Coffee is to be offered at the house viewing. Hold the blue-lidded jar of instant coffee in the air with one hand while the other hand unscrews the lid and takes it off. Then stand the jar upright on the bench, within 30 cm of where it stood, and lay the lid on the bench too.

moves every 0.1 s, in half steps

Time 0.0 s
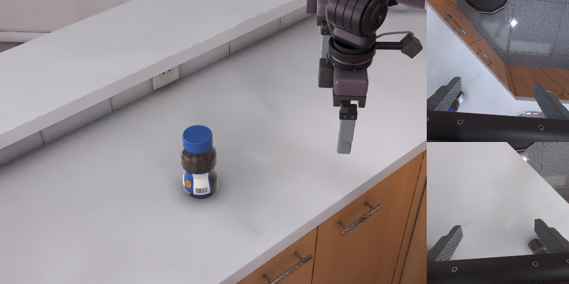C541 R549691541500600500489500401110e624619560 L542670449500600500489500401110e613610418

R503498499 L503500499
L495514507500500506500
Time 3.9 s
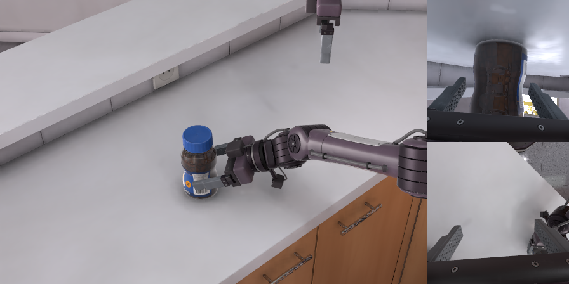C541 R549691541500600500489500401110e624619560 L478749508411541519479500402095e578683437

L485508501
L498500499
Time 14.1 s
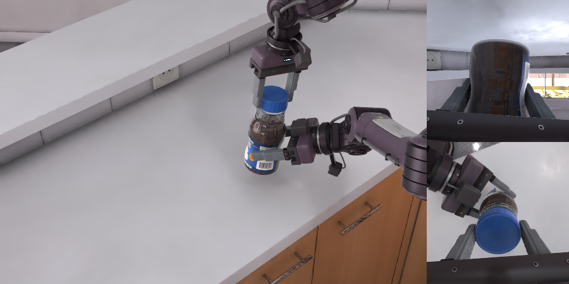C541 R520705514487599495410486459064e605630540 L512735512408531525471491405074e576670424

R519494588503508492500 L504516499507500488500
R517514604503510491500 L502528501508500484500
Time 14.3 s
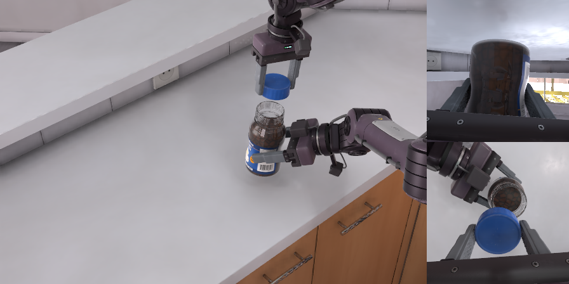C541 R521704523490599496408489462064e606629544 L512737511410535526470495405074e576671423

R515528604504510489500 L500538500506500485500
R515554588503510491500 L502542501503500491500
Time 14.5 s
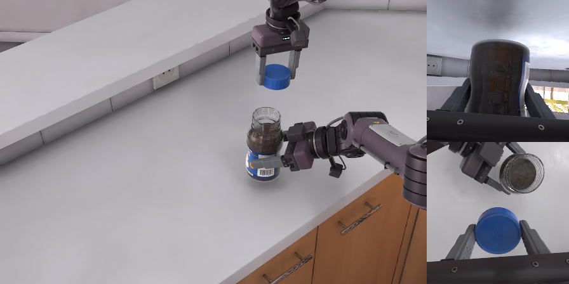C541 R523707535494600498406493465064e606630547 L512741512412540527470499405074e576674422

R514578567502506494500 L503540499e503516516
R513594545501504496500 L505534498e500512517
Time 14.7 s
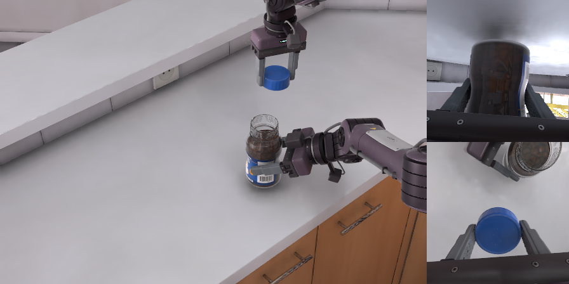C541 R524716543497600498405496468064e605633551 L512747512413541527470500405074e576676423

R508600531501504496500 L503522497e500510513
R507606522503504497500 L505510498e499506508
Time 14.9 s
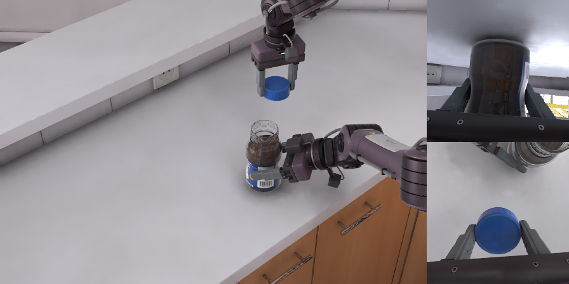C541 R524727547498600499405498469064e603639554 L512750512413541527470500405074e576677425

R506606519503504499500e470570519
R506600517e470576517
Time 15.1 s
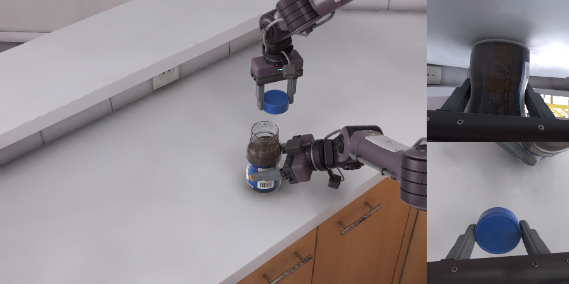C541 R524739549499600500404499471064e600645557 L512750512413541527470500405074e576677425

R507596515501502498500e476574508
R505584508e478560496
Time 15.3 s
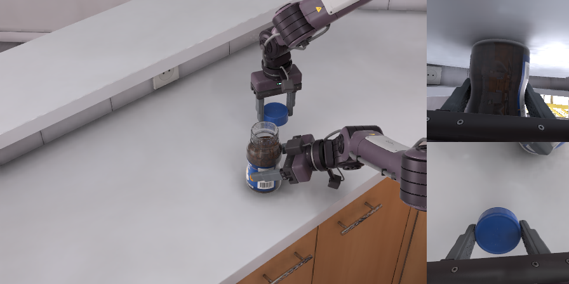C541 R525750551500600500404500471064e598653558 L512750512413541527470500405074e576677425

R504570501
R503550497
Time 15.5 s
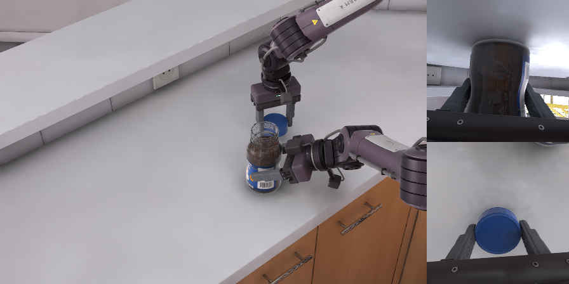C541 R525758552501600500404501472064e596657558 L512750512413541527470500405074e576677425

R503534497
R505516498
